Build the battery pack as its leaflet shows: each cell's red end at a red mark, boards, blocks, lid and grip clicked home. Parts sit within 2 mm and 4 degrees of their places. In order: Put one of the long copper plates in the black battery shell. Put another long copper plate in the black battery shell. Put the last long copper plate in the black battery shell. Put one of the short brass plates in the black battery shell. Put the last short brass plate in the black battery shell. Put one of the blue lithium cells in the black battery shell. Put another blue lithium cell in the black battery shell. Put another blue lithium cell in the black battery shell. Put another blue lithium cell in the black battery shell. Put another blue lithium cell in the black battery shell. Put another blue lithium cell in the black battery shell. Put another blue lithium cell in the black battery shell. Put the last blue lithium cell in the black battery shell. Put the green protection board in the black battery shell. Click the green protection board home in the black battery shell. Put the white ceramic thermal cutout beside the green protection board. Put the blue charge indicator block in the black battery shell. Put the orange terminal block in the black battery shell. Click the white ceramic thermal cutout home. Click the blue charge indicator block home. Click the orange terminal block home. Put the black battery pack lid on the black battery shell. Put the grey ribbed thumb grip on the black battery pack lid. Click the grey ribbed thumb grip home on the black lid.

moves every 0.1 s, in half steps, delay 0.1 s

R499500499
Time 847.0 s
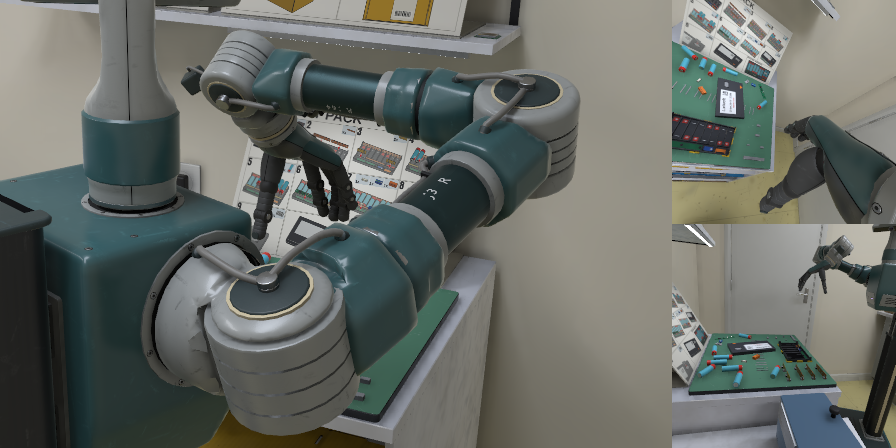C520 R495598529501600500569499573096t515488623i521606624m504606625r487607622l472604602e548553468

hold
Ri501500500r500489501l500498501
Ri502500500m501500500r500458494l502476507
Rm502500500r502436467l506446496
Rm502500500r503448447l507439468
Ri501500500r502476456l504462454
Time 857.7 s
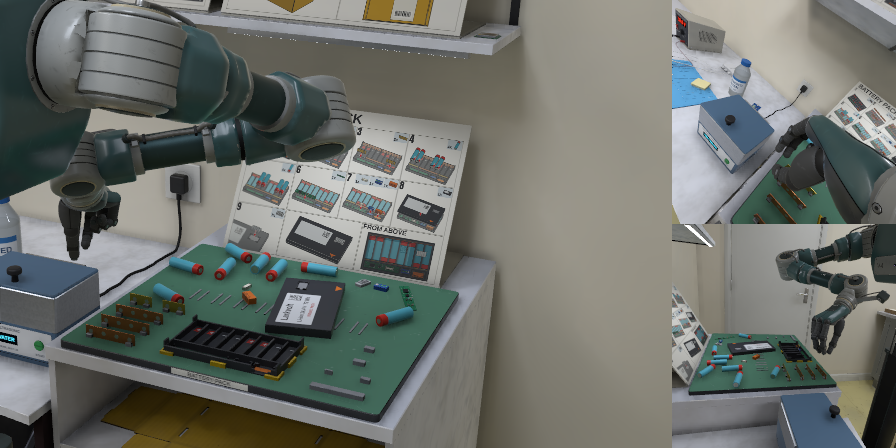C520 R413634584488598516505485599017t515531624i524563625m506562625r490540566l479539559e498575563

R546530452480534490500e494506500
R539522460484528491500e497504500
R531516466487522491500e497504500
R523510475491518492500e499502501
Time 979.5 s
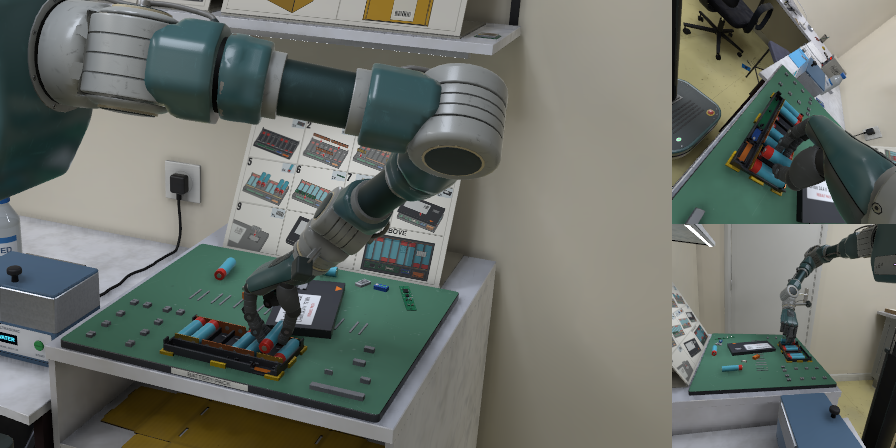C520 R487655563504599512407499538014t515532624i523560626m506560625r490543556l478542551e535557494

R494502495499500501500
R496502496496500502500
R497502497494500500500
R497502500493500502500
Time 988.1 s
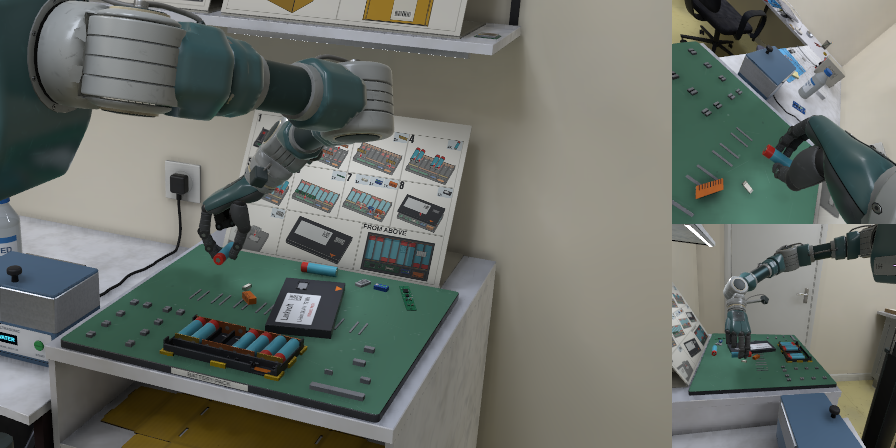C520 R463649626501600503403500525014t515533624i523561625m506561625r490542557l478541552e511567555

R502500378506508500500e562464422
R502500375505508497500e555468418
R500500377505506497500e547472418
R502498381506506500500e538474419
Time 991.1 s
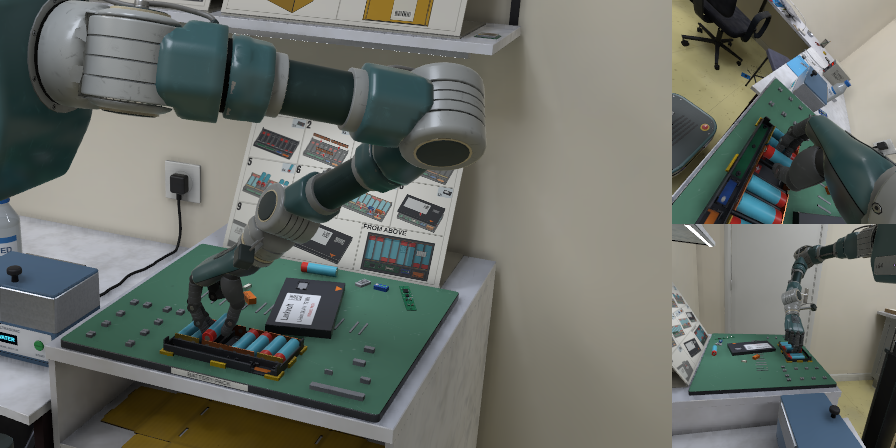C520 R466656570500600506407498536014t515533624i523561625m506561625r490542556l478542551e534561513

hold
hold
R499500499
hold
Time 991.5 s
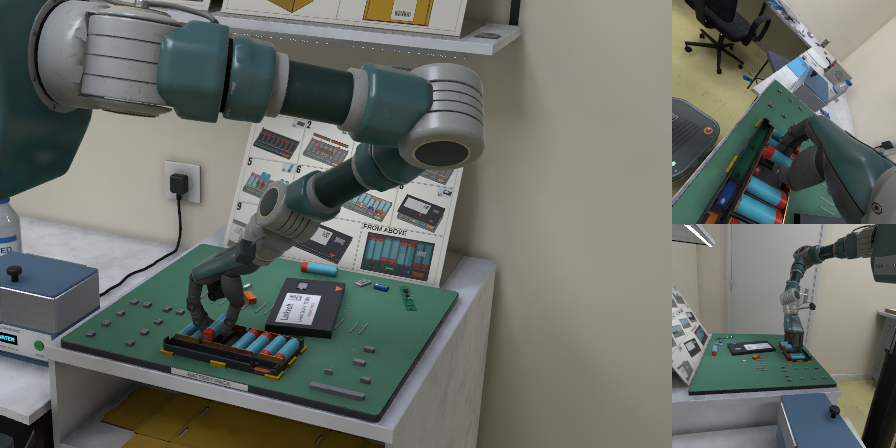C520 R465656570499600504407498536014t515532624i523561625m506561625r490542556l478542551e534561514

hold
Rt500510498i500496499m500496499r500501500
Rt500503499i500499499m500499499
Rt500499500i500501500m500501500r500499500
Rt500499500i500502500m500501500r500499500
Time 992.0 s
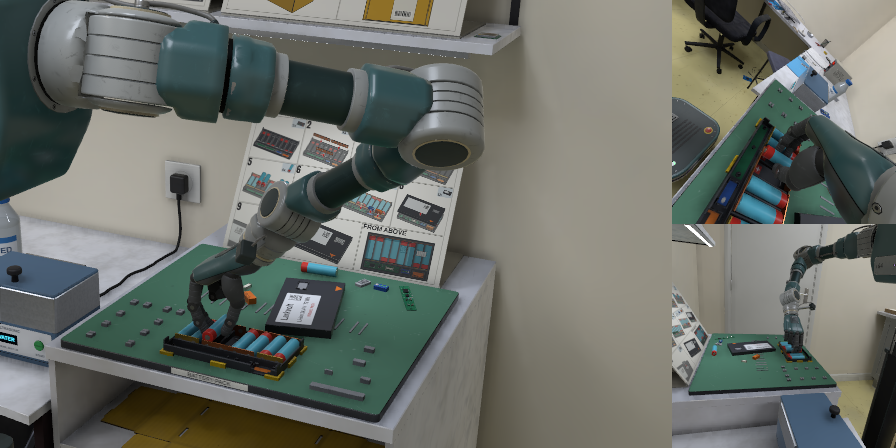C520 R466656570499600504407498536014t515532624i524561625m506561625r490543556l478542551e534561514

Rt500499500i500502500m500502500
Rt500498500i500503500m500503500
Rt500495500i500507501m500507500r500500501l500499501
Ri500508501m500507500r500498503
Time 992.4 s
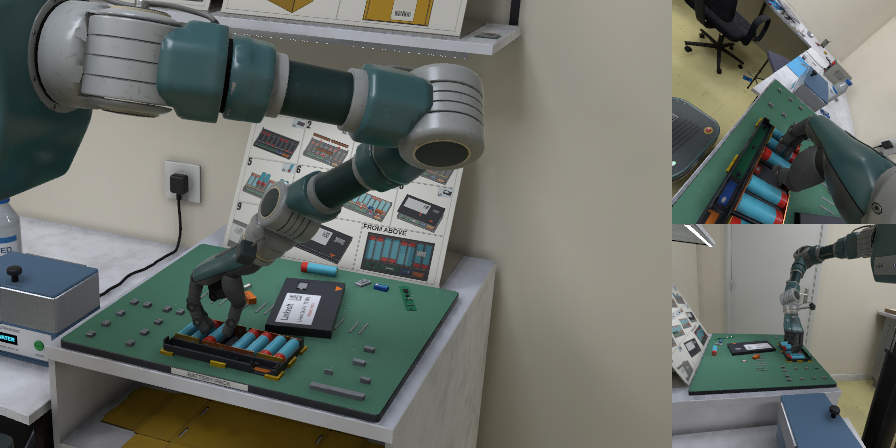C520 R466656570499600504407498536018t515530624i523562624m506563625r490542556l478542551e534561514

Ri500509501m500507500r500499506l501498505
Rt501498500i501509501m500505501l501499503
Ri501509501m501504501r500500503l501499506
R496500499i501509501r500500502
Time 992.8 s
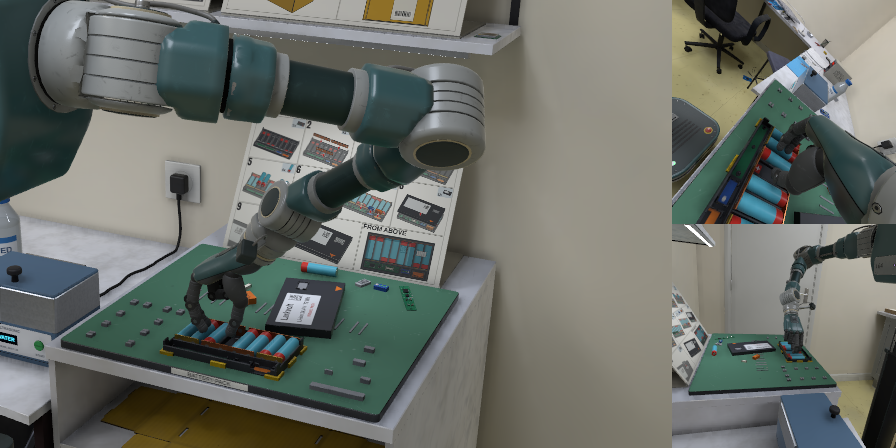C520 R466656570499600504407498536028t515525624i523566624m506570625r490540561l478540555e534561514

R496498499r500500502l500499504
R496492499i501508501r500500502l500500502
R496486499i501504501m500500501r500500502
R496480499i500497500m500498500r500500502
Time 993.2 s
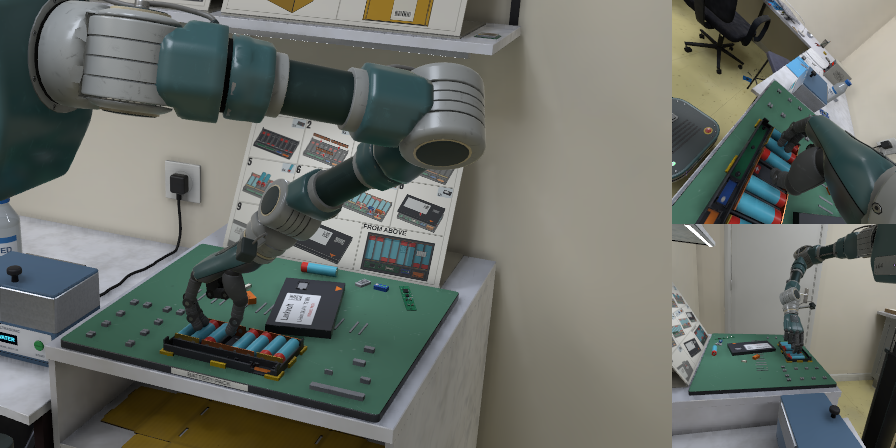C520 R466655570499600504407498536034t515525624i524575625m507572625r490540564l478539559e534561513

R497480500i500494500
R503480508500506500500m500498499
R510482522500514500500i500497500e503484500
R521488546500528500500
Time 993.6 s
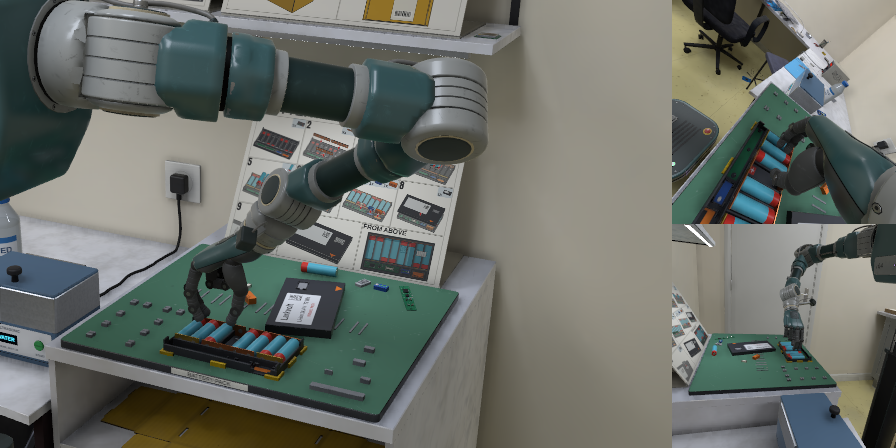C520 R466651571499600504407498538031t515524624i524571626m507570625r490540566l478539560e534559512

R534496570499544499500
R546500590499556499500
R552498603499564499500
R555498606500566500500
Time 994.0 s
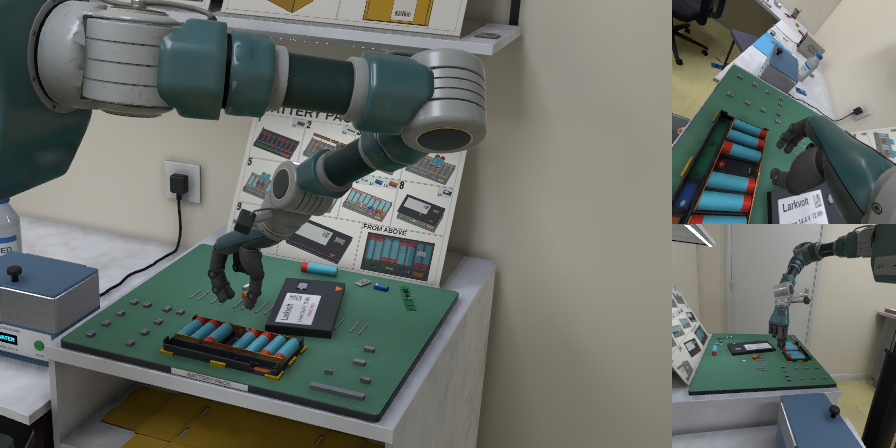C520 R474650585500600503423498564031t515524624i524570626m507570625r490540566l478539560e534557516

R555498606500566500500
R555498606500568500500
R554498608500568497500
R554498605500566497500e473534554
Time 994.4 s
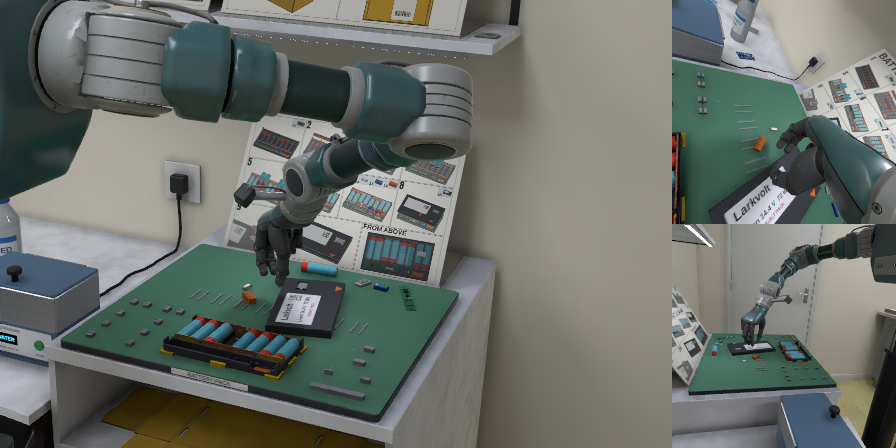C520 R486649609500600501463499593031t515524624i524570626m507570625r490540566l478539560e531563523

R552498601500562500500
R546498590500556500500
R538500572501548499500
R528506552501536499500
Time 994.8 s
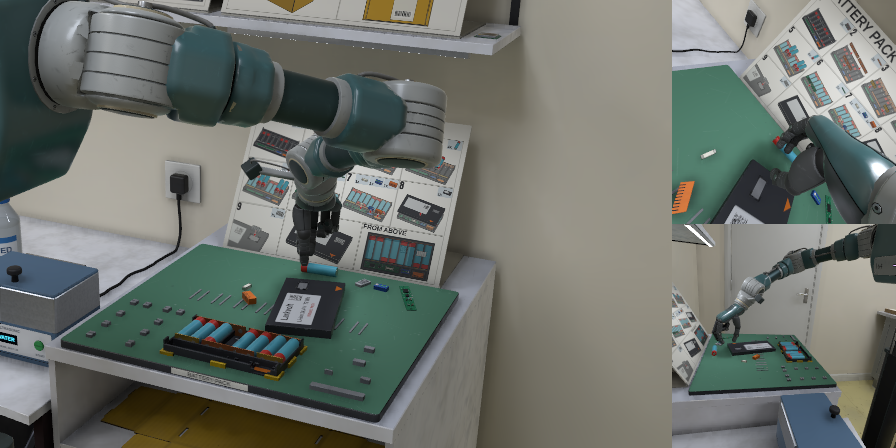C520 R498649631500600500508500600031t515524624i524570626m507570625r490540566l478539560e524569535

R519510536501524499500
R510514519501512499500
R502516507501506499500
R499512501
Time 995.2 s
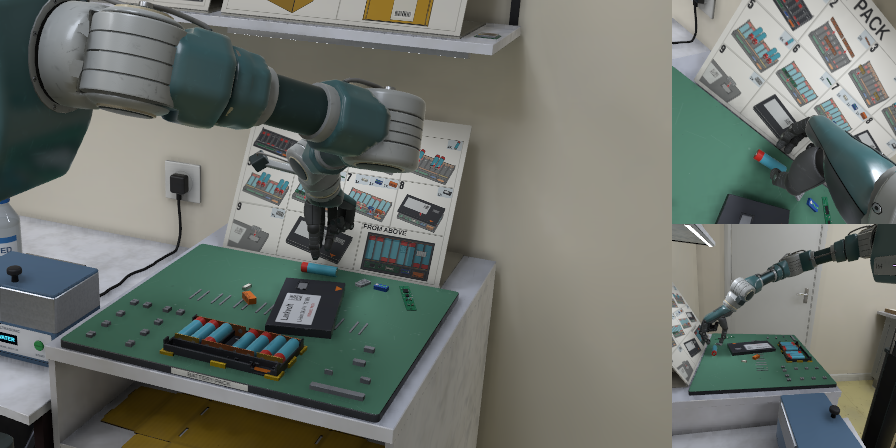C520 R503651640500600501527499596031t515524624i524570626m507570625r490540566l478539560e519573542

R497506500
hold
hold
R497500497
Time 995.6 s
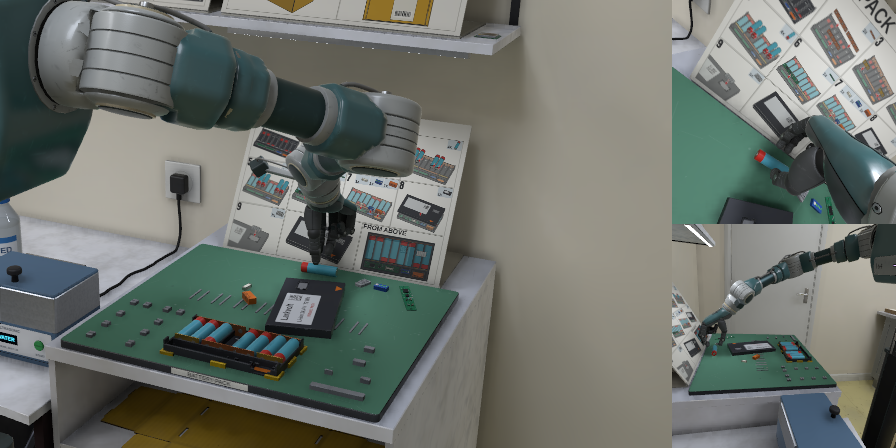C520 R503653640500600501529499596031t515524624i524570626m507570625r490540566l478539560e518574542

hold
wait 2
R496510499497498500500i500499500
R493522499t500505499i499497499m499498499r500500499l501500499
R493526499t500501500i500497500m500498500r500500501l501500500e489508509
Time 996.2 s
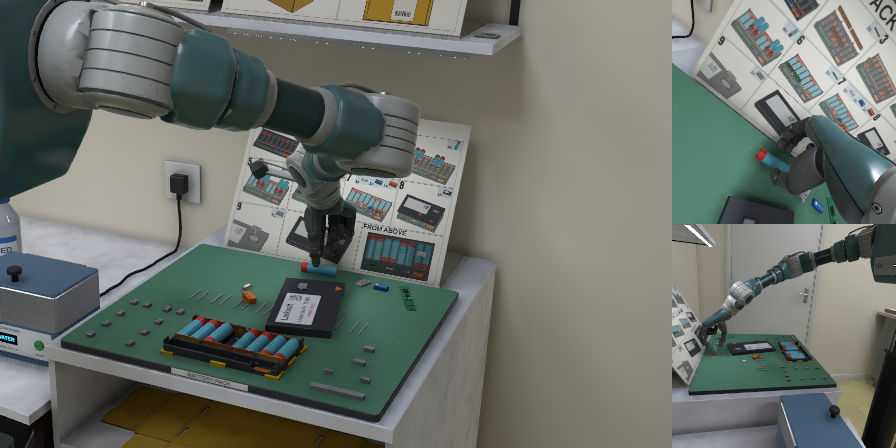C520 R503655640500600500528500596030t515524624i524569626m507570625r490540566l478539560e518575543

R497524497t500502500i500498500m500499500r500500501
R499516499t500506499i500496500m500497500r500500499l500500499
R499510499t500499500i500499500m500500501r501500500l500499500
R497504500t500504499i499497499m500498499r500500499l500500499
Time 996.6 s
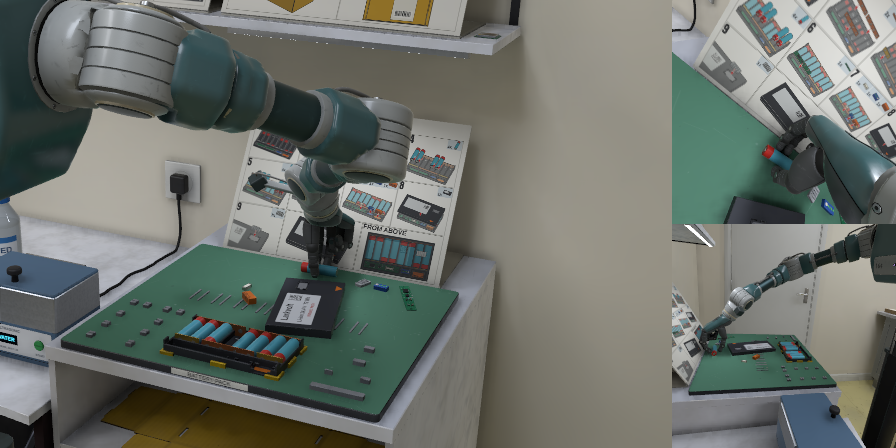C520 R503660640500600500528500596022t515529624i524565625m506567625r490540565l479540559e516577544

Rt500498501i500501500m500499500r500500501l500500501
Ri500502500
Rm500500501
Rt500501501i500499501m500499501
Rt500504500i500497500m500496500
Ri500496500m500495500
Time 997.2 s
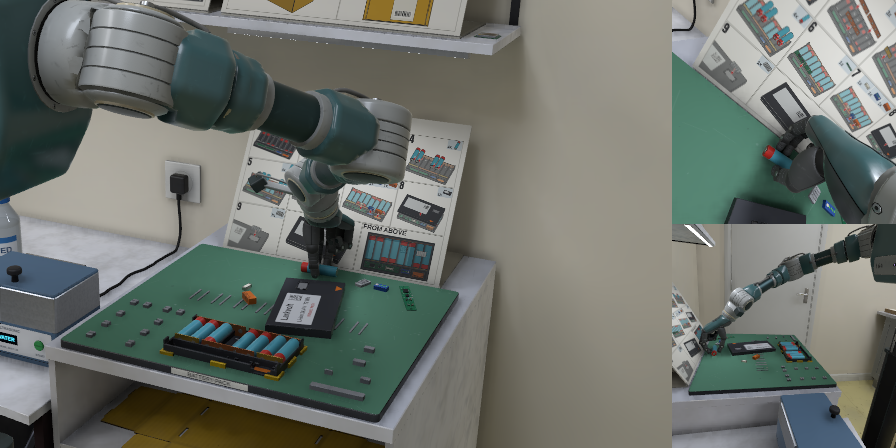C520 R503660640500600500528500596022t515529624i523566625m506566625r490540566l479539560e516577544

Rt500506500i500494500m500495500
R497500497m500498500
Rt500502499i500499499
Rt500508497i499497498m500496498r500500498l500500499
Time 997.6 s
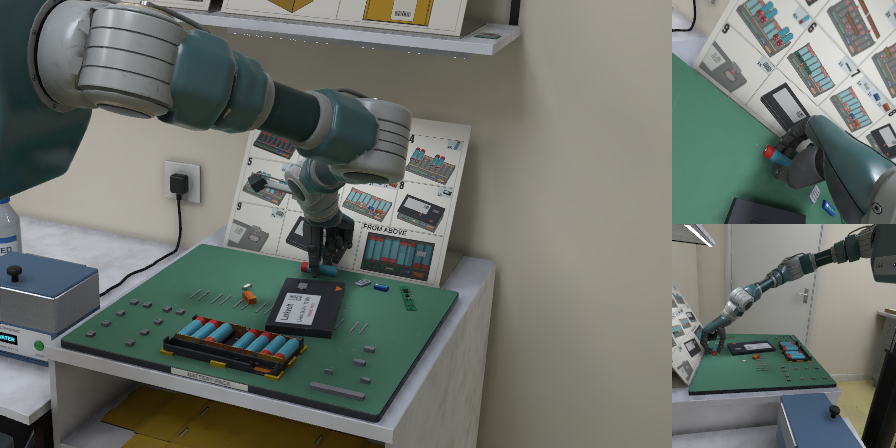C520 R503660640500600500528500596016t515531625i524562626m507562626r490540566l479539560e516577544

Rt501513495i499495497m499494497r500500497l501500497
Rt501515495i499494498m499493497
Rr500500497
Rr500500497l501500498
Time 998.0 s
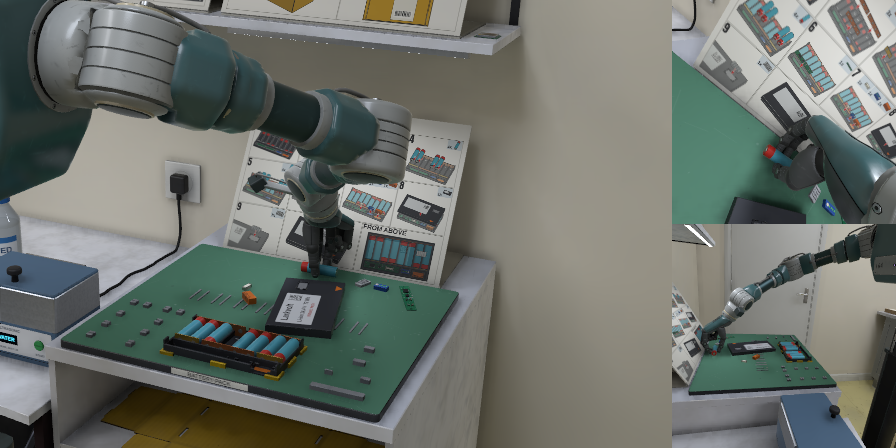C520 R503660640500600500528500596014t515533624i523562625m506561625r490540564l479539557e516577544

Rl500500498
Rr500500497l500500498
R499496499r500500497l500500498
R499486499
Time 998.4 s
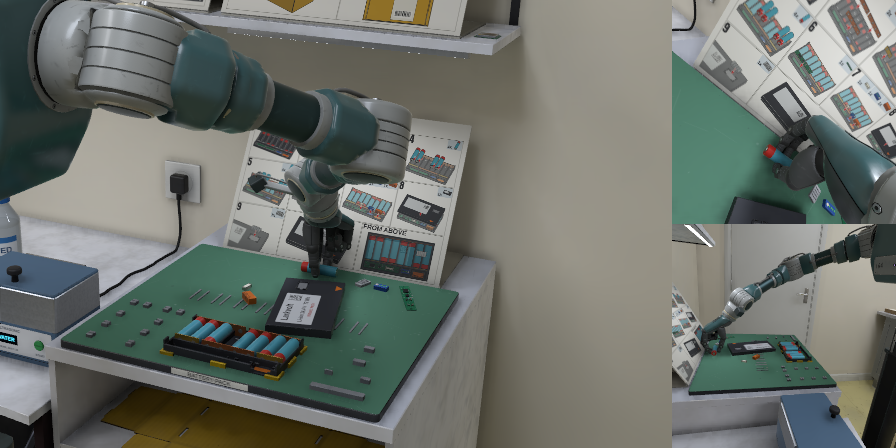C520 R503660640500600500528500596014t515533624i523562625m506561625r490540560l479539555e516577544

R497472497i499493498r500501497l500501498
R492458490499494499500
R487450478500486497500
R476458452500472497500r499501499l500501499
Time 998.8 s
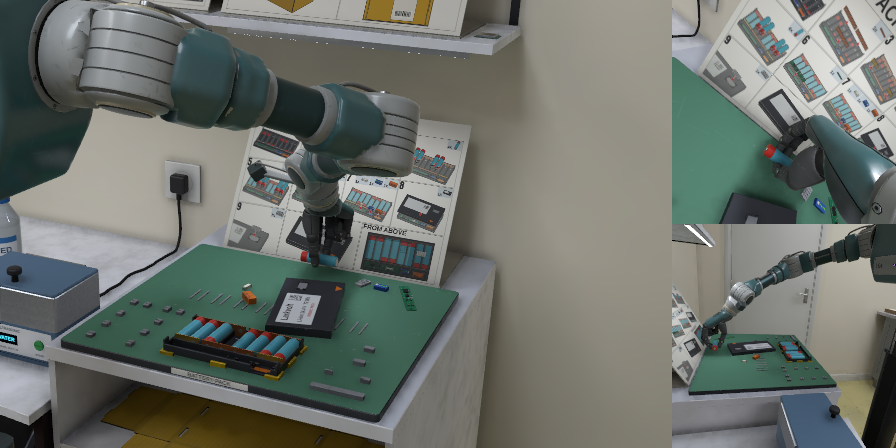C520 R502654639501600499525501597014t515533624i523562625m506561625r490541557l479540552e518575543

R466472427500458497500e540466450
R457488405498446496500
R450496394500436494500t500513496r500502499l500501499
R446500387500432494500
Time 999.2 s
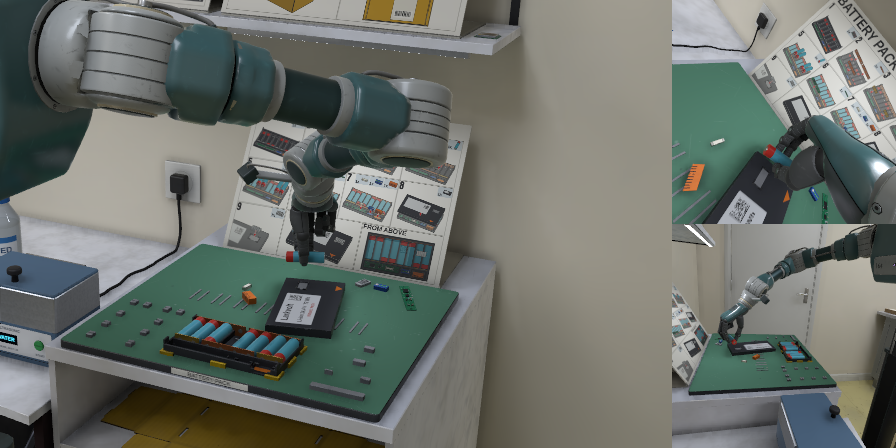C520 R495649622504600500491500600014t515533624i523562625m506561625r490542557l478541552e527568531

R446500387501432496500e527462443
R446500387501434496500e523456451
R447500385501434496500
R449500387501434496500
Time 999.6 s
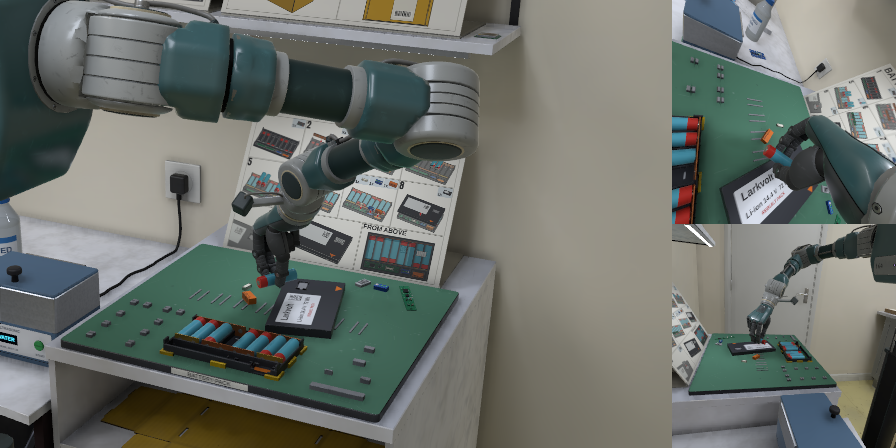C520 R484649598508600505444501583014t515533624i523562625m506561625r490543556l478542551e533561518

R452500392503436497500
R455500406501444499500e508484464
R460502421501454499500
R468506439500464500500
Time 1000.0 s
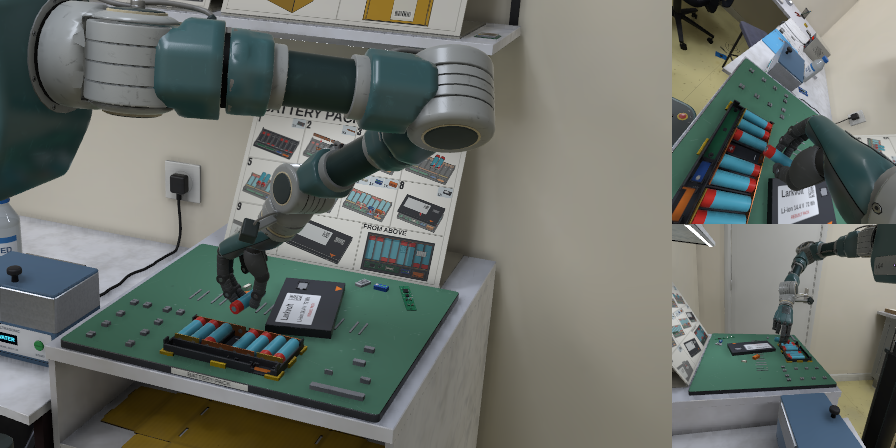C520 R475648576507599511414501551014t515533624i523562625m506561625r490543556l478542551e535555510

R478510459500476500500e501508484
R486514477500486500500e501516484
R492514488e498516493
R497510495
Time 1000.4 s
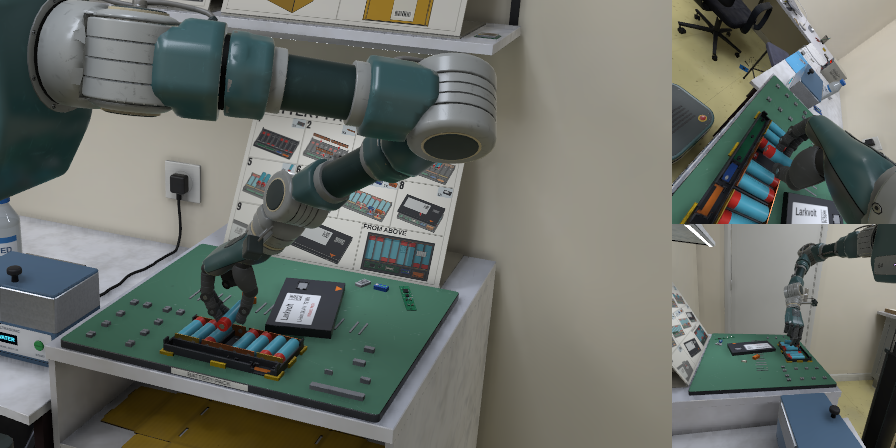C520 R471651568506599512407501537014t515533624i523562625m506561625r490543556l478542551e535557506

R496506499
R496504499
hold
hold
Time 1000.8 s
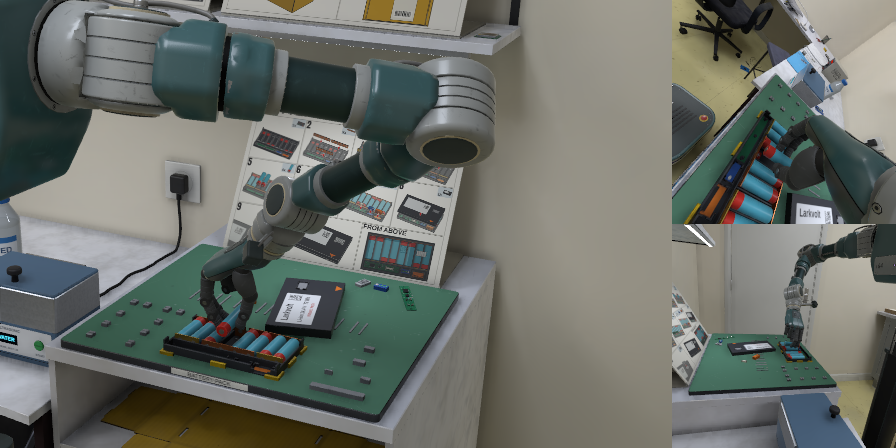C520 R471652568505599512407501537014t515533624i523562625m506561625r490543556l478542551e535558506

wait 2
R496506499503496500500
R496512499504492501500
R496512499
R497508497
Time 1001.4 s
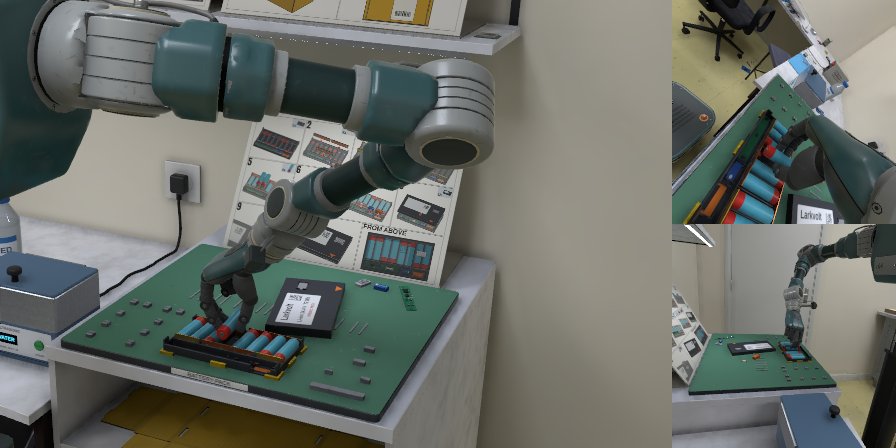C520 R471654568505599514406500534014t515533624i523562625m506561625r490543556l478542551e535558506

R496506496
R494504495
R496502496496500502500
R497500497495500503500
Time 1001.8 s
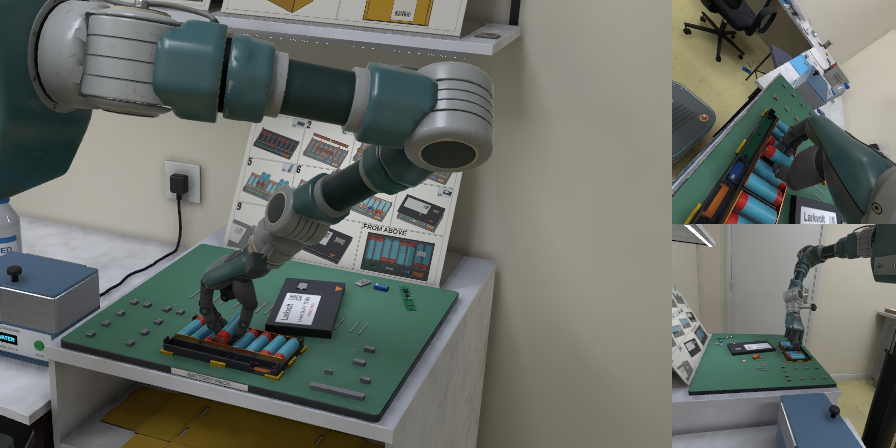C520 R471656568504599514406499533014t515533624i523562625m506561625r490543556l478542551e535559507

R497500500492500503500
R497502500492500503500
R497502500492500503500
R496502499493500502500
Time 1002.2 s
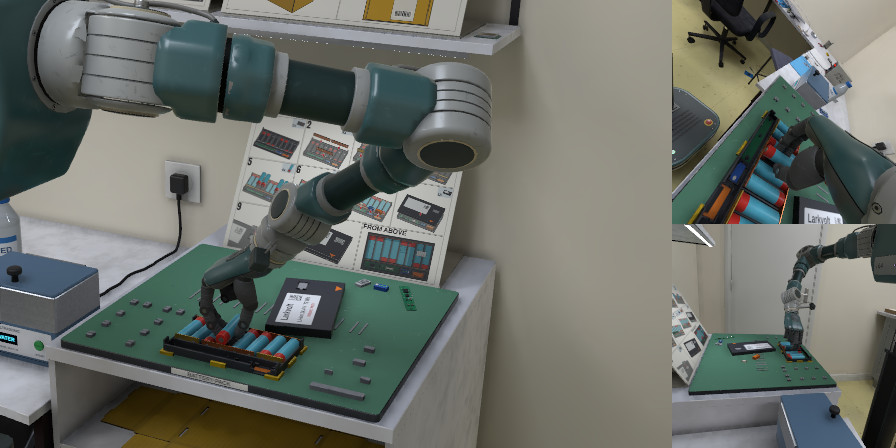C520 R471656568502600508406499533014t515533624i523562625m506561625r490543556l478542551e535560508

R496502499496500502500
hold
hold
Rt502510497i500495499m500495498
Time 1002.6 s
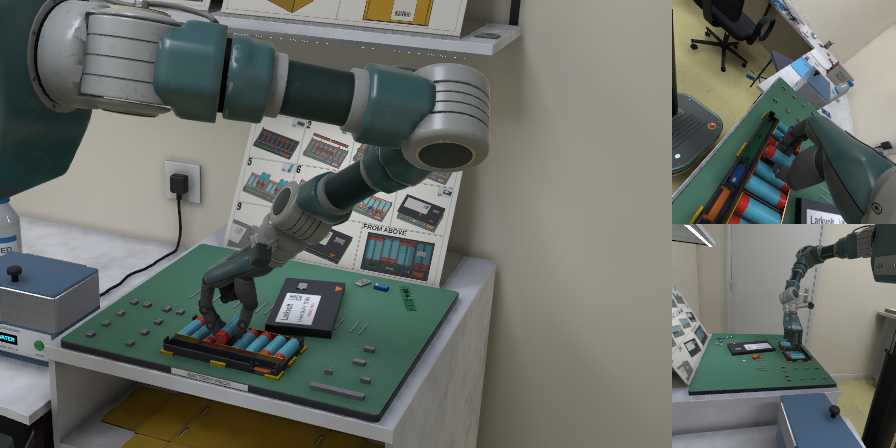C520 R471656568500600505406499533014t514533624i523561625m506562625r490543556l478542551e534560509

Rt501503499i500498499m500498499
Rt500499500i500501500m500501500
Rt500499500m500501500
Rt500498500i500502500m500502500
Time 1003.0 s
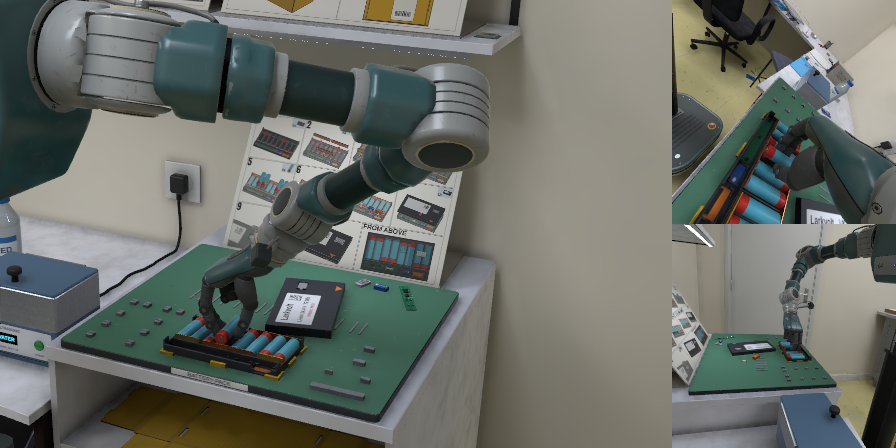C520 R471656568500600505406499533015t514532624i524562625m506563625r490543556l478542551e534560509

Rt500497500i500503500m500502500
Rt500493500i500506500m500505499r500499501l500499501
Rt501491501i500508501m500505500r500499502l500500503
Rt501490501i500509501r500498506l500499504
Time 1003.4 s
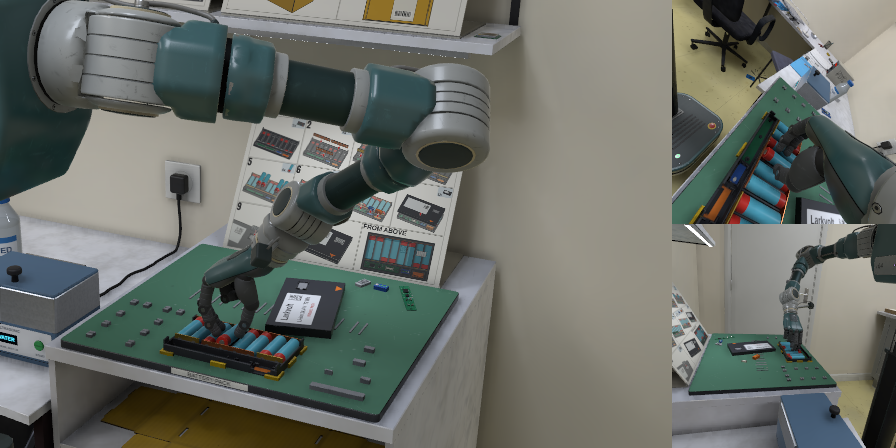C520 R471656568500600505406499533019t514532623i523564624m506566625r490543556l478542551e534560509

Rt501489501i501509501r500499504l501498506
Rt501489501i501509501r500499506
R499502499t501491501i501509501r500499505l500499502
R497498500t500500501l500500502
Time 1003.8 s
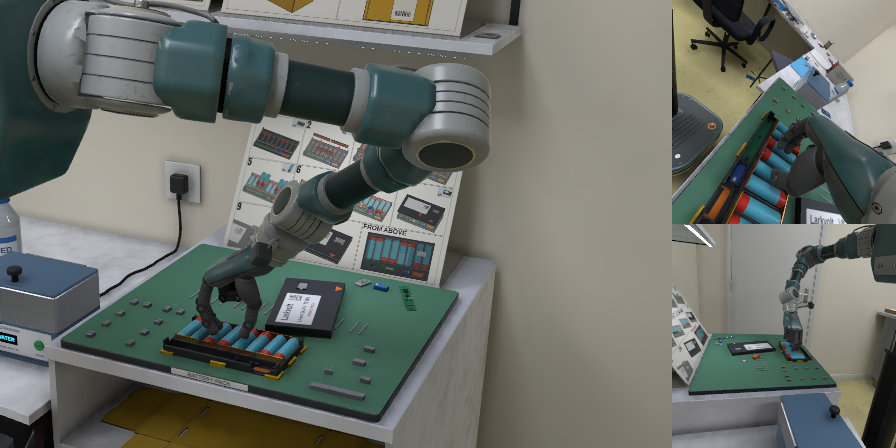C520 R471656568500600505406499533033t515522624i523569624m506569625r490541562l478540557e534560509

R496492499t500504501
R496486499t500505500r500500501
R497480497t500504500i500496501
R497478497i500494500l501499501
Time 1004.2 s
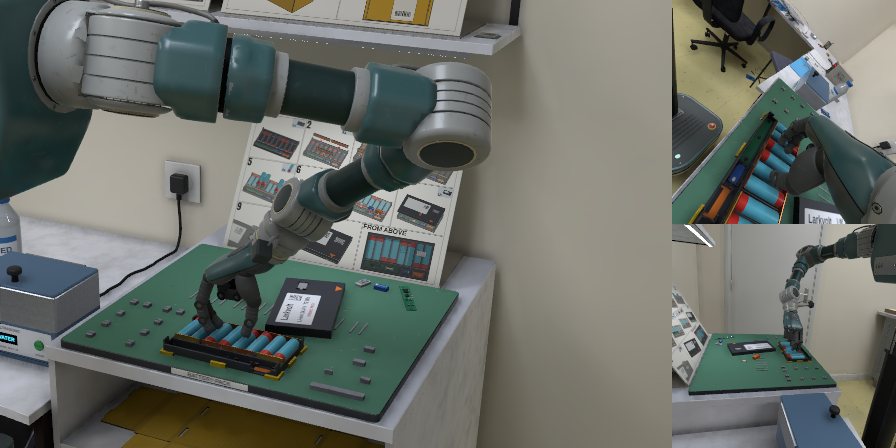C520 R471654568500600505406499533036t515522625i524576625m506570625r490540566l478540559e535559508

R496486499i500494500
hold
hold
hold
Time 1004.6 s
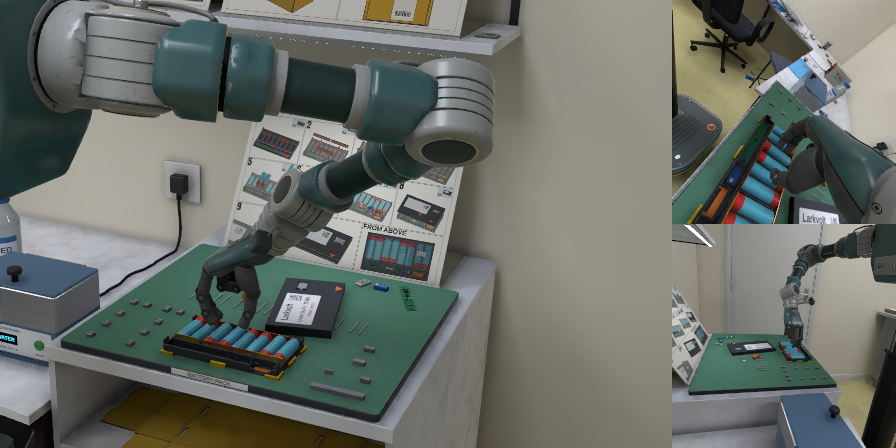C520 R471651568500600505406499533031t515524625i524570626m506570625r490540566l479539560e535558507

hold
Rt500499500i500501500m500499499
Rt499491501i498510502m499491494
Rt499478501i496524501m499478478
Rt500469499i495528499m500478463
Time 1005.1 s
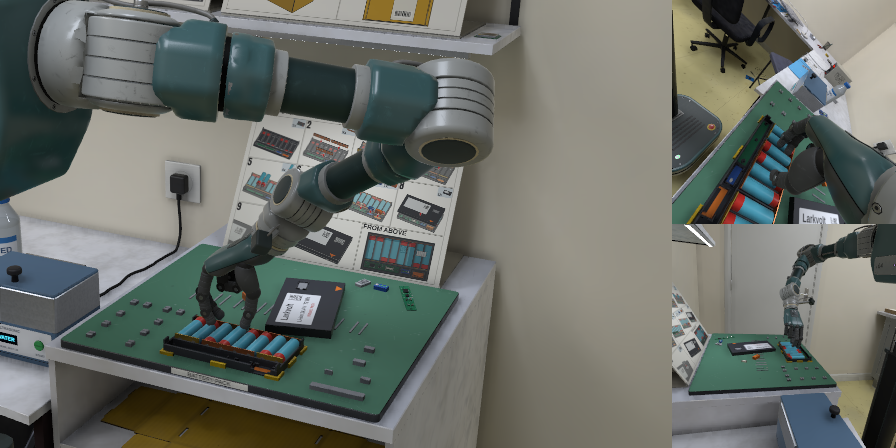C520 R471651568500600505406499533035t515520625i523576627m505564622r490540566l479539560e535558507

Rt501472497i495525496m501484459
Ri495514497m501495472
Rm501499488
Rm500500495
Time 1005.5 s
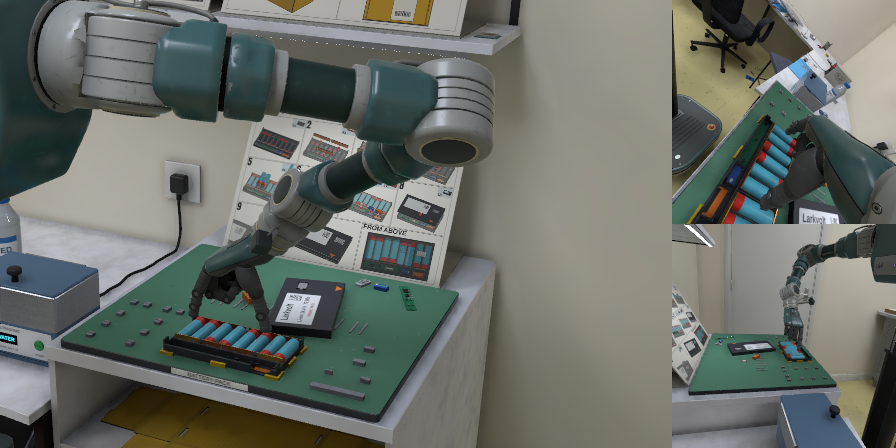C520 R471651568500600505406499533070t515489623i517605624m506543577r490540566l479539560e535558507

Ri499500500m500500498
hold
R501498501t500511501i500495501
R507498504499504499500t500515501i500490501
R524500516499512499500t500515498i500489501
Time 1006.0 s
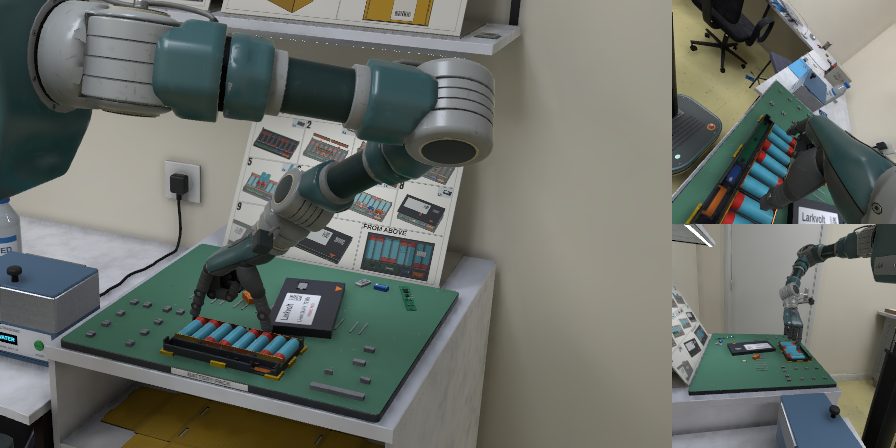C520 R471651568500600505406499534064t515494624i515602625m506544574r490540566l479539560e535558507

R547500531500524500500t500512492i500487496
R572498549500536500500t500513484i499486488e501494490
R594498560497546500500t500510485i500486483e502490491
R604500569497550500500t500510490i501490487e501494499
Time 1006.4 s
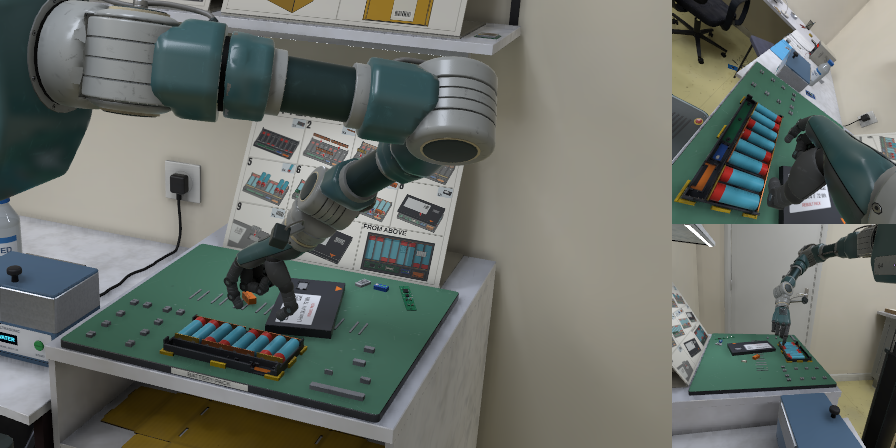C520 R484651576501600504415499553036t516513613i515583617m506544574r490540566l479539560e535557505

R607500569500552500500t500504496i502490494e500498503
R609498571500554500500t501503499i501497499e499498513
R609498571499554499500t501504500i501496500
R606498571499552499500t500503500i500498499l500500499
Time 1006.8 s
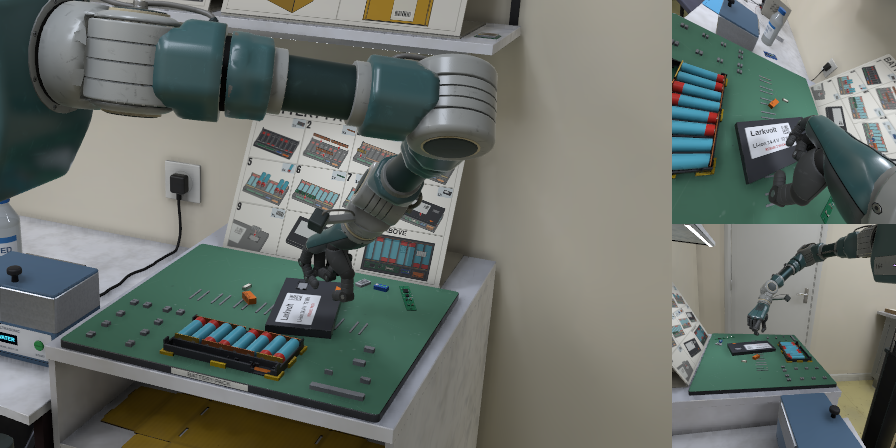C520 R509651592501600501443499582025t516519607i517573608m506544574r490540566l479539560e535556507

R604498569500550500500t500501500l500501500
R597500563500548500500e491504546
R582502555500542500500t500502499i500496499m500500498r500500499l500500499
R565510545501532499500t500501500i500500501m500500501r499500500l500499500
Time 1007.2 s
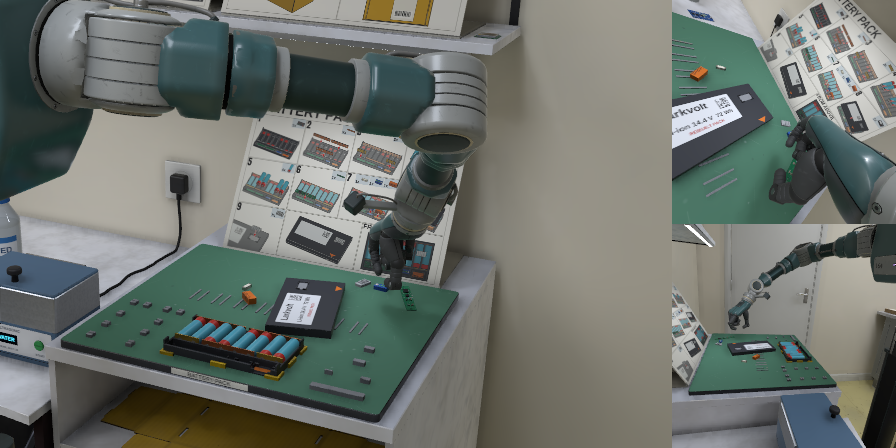C520 R532651606500600500477500597022t516521607i517571607m506544574r490540566l479540560e534557515

R546524530499524499500t500503499i500497499m500500499r500500499l500500499
R526528518499516499500t501500500i500502500m500500501r500500501l500500501
R512532508501508499500i500501500
R503526503
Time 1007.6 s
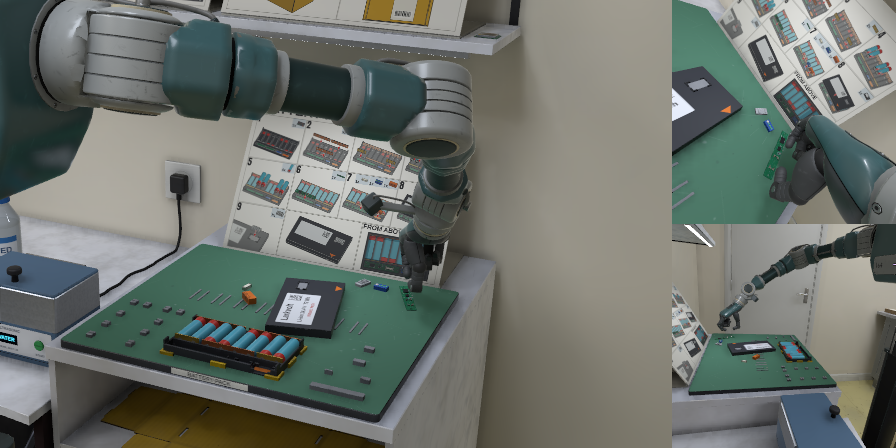C520 R541657613500600499492501600019t517523606i517570607m506544574r490540566l478539559e531561523

R497516500
R496506499
hold
hold
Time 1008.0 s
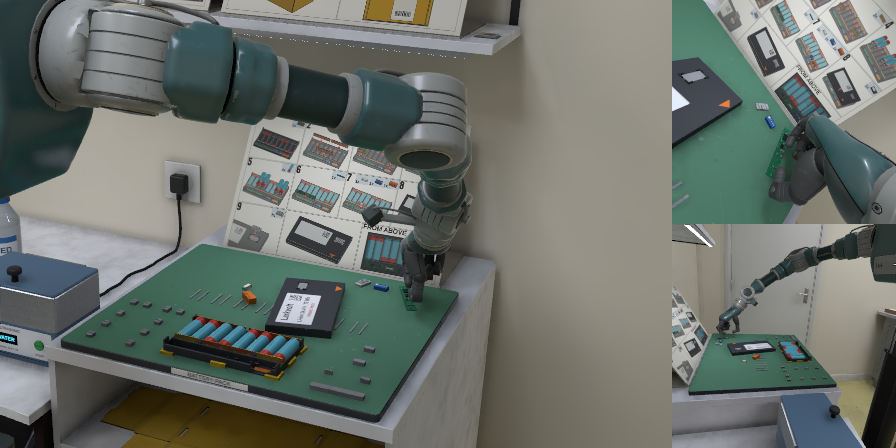C520 R542660613500600500493500600020t517523606i517571607m506544574r490540566l478539560e530565524

R496498499
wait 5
R497496497
hold
hold
hold
R494506497
R494514495499502499500
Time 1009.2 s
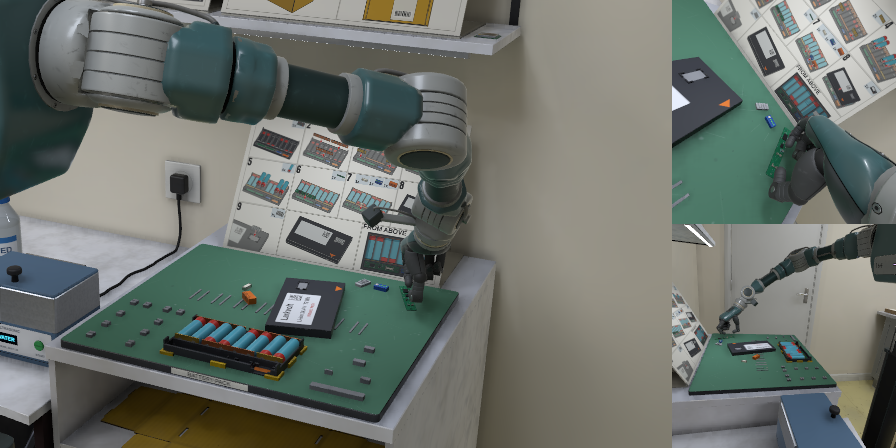C520 R542660613500600500493500600020t517523606i517571607m506544574r490540566l478539560e530565524

R496516496
R497514497
R496510499
R496506499
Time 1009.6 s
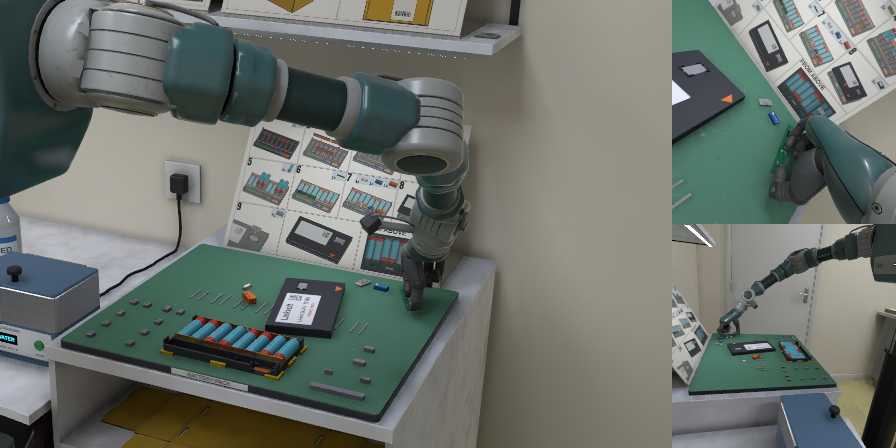C520 R542664612500600500494500600020t517523606i517571607m506544574r490540566l478539560e529567524

hold
R496500499501500499500i500501501
hold
R496500499500500500500i499502501
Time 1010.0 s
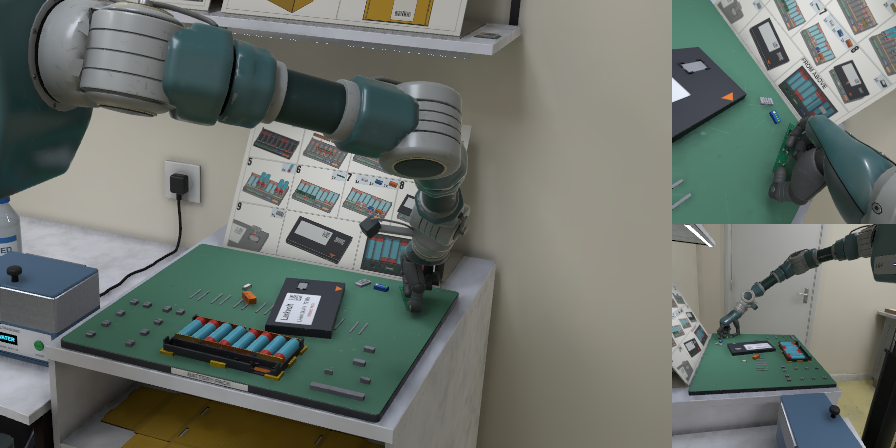C520 R542664613501600500494500600019t517523606i517570607m506544574r490540566l478539560e529568524

hold
hold
Rt500502500i500499501
Rt500505500i500496501
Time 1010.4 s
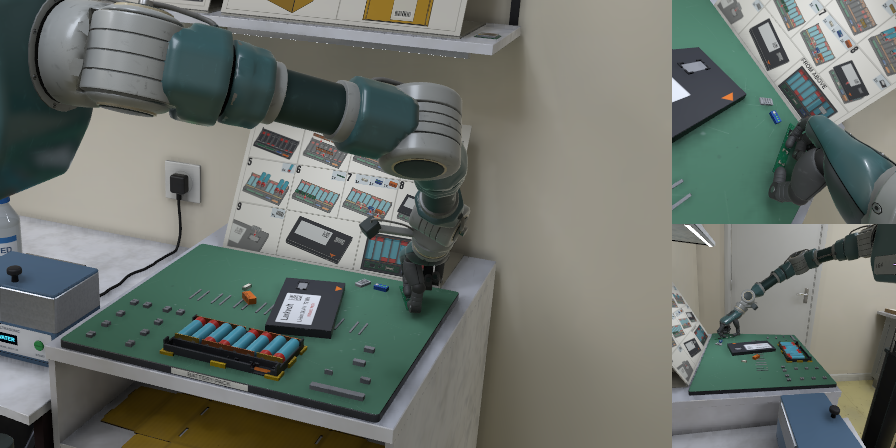C520 R542664613501600500494500600020t517523606i517570607m506544574r490540566l478539560e529568524

hold
Rt500504500i500495500
Ri501495500
Ri501495500
